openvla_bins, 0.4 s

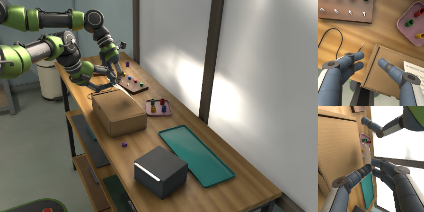R -179 -86 1143, 75 24 61, 47 -85 -24, 0, tips 0 -6 145, 12 7 146, -12 7 146. L -182 -119 1273, 8 76 65, 67 44 -60, 28, tips 0 23 146, 12 -22 147, -12 -22 147. Base. Camera 682, 3 -86 -51

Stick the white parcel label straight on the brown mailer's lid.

126 141 136 127 130 129 0 128 128 128 128 128 128 128 128 128 128 128 128 128 128 128 56 128 128 128 128 128 128 128 128 128 128 128 128
